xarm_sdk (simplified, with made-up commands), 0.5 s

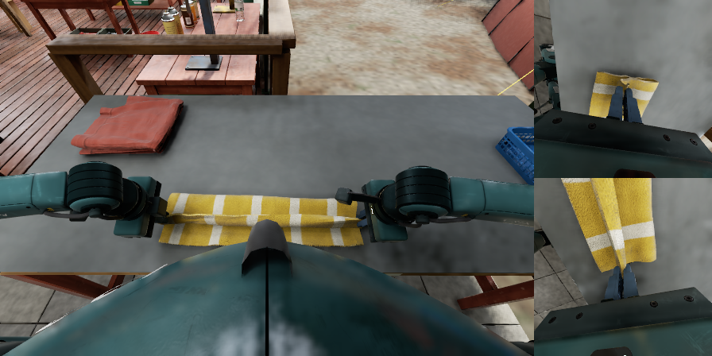R 336 -220 843, 28 -1 -96, 96 0 28, 5. L 345 244 841, 28 -1 -96, 96 0 28, 4. Base. Head 0 52. Camera 104 0 1299, 61 0 -79, 0 -100 0
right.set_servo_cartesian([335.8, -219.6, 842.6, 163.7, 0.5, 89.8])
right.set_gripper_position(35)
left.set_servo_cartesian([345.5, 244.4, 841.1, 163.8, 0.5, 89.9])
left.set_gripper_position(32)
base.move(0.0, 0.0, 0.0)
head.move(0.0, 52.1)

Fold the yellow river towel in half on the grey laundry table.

right.set_servo_cartesian([328.7, -219.3, 818.2, 160.3, 0.7, 89.9])
right.set_gripper_position(0)
left.set_servo_cartesian([338.8, 246.0, 816.6, 160.5, 0.6, 89.8])
left.set_gripper_position(0)
head.move(-0.1, 52.0)
